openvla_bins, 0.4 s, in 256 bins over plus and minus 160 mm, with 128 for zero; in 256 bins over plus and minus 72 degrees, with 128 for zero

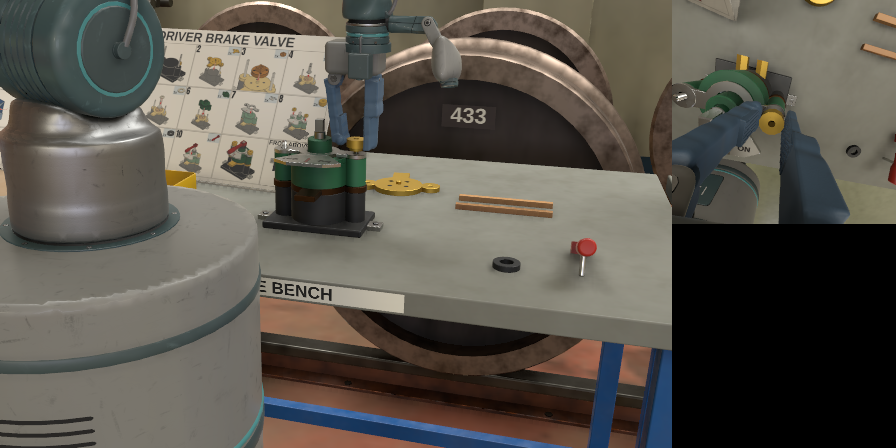R 45 -127 1138, 0 94 34, 95 11 -30, 29. Camera 1251, 1 -94 -33

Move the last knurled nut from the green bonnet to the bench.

128 126 135 128 65 105 44
